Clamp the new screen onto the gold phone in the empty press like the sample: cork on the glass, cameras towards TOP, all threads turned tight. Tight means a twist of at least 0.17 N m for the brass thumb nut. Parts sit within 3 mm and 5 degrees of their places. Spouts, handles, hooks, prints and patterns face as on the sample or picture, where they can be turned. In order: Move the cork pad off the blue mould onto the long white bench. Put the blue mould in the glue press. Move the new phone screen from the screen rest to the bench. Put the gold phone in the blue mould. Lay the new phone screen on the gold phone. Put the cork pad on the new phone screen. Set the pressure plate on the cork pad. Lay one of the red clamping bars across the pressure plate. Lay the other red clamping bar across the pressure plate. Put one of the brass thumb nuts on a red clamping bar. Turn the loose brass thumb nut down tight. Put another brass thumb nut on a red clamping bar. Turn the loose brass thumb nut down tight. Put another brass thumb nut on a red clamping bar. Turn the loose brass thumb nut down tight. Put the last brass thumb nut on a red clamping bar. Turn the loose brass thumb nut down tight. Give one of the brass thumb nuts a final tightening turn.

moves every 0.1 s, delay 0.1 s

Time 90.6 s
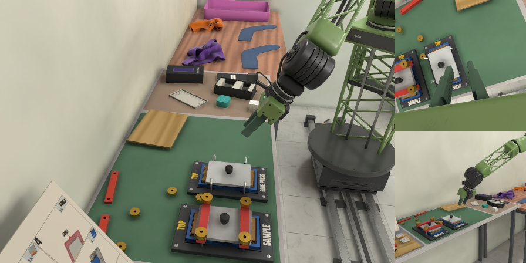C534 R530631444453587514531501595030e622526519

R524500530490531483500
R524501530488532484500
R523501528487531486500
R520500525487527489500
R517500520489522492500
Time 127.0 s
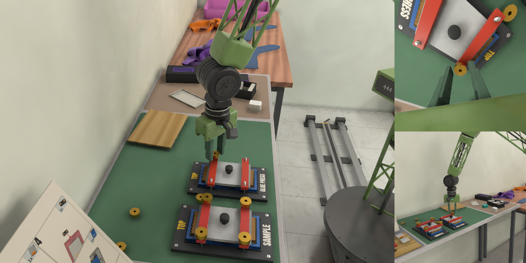C534 R510651439500600500435500424033e564488458

R500500500500460500500
R500500500500460500500
R500500500499460500500
R500500500499460500500
R500500500500460500500
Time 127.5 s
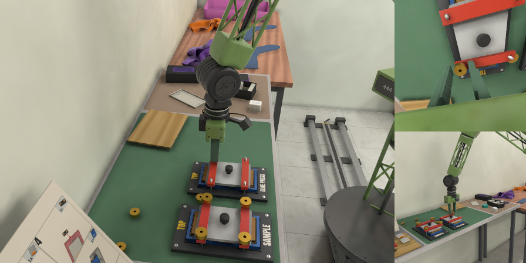C534 R510651439500600500505500400033e564487459

R500500500500459500500
R500500500500459500500
R500500500500460500500
R500500500500460500500
R500500500500460500500
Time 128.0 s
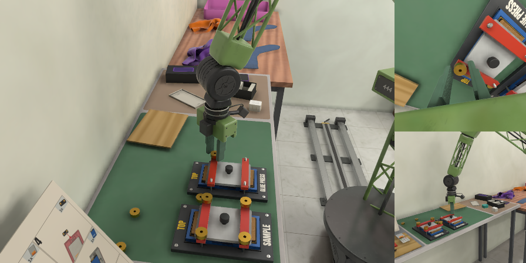C534 R510652439500600500573500432033e564488459

R500500500500460500500
R500500500500460500500
R500500500500460500500
R500500500500460500500
R500500500500460500500
